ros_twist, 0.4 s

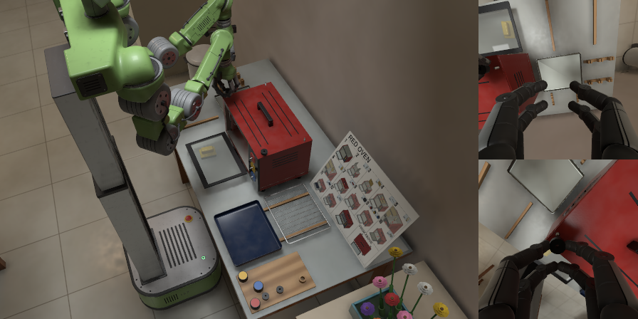R 428 136 283, 0 0 -100, 69 -72 0, 19, tips 19 -18 146, 18 17 146, -18 5 142, -18 -7 143. L 499 305 338, 0 0 -100, 17 99 0, 34, tips 19 25 146, 18 -25 147, -18 -25 146, -18 25 146. Base. Camera 30 -1133 1442, 21 60 -77, 93 -37 -5

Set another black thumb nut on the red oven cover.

right_twist: {linear: {x: 0.011, y: 0.013, z: -0.020}, angular: {x: 0.00, y: 0.00, z: 0.00}}
right_gripper: {position: 0.004}
right_thumb: {thumb_x: 0.000, thumb_y: 0.000, thumb_z: 0.000}
right_index: {index_x: 0.000, index_y: 0.000, index_z: 0.000}
right_middle: {middle_x: 0.000, middle_y: 0.000, middle_z: 0.000}
right_ring: {ring_x: 0.000, ring_y: 0.000, ring_z: 0.000}
left_twist: {linear: {x: 0.000, y: 0.000, z: 0.000}, angular: {x: 0.00, y: 0.00, z: 0.00}}
left_gripper: {position: 0.034}
left_thumb: {thumb_x: 0.000, thumb_y: 0.000, thumb_z: 0.000}
left_index: {index_x: 0.000, index_y: 0.000, index_z: 0.000}
left_middle: {middle_x: 0.000, middle_y: 0.000, middle_z: 0.000}
left_ring: {ring_x: 0.000, ring_y: 0.000, ring_z: 0.000}
cmd_vel: {linear: {x: 0.000, y: 0.000}, angular: {z: 0.000}}
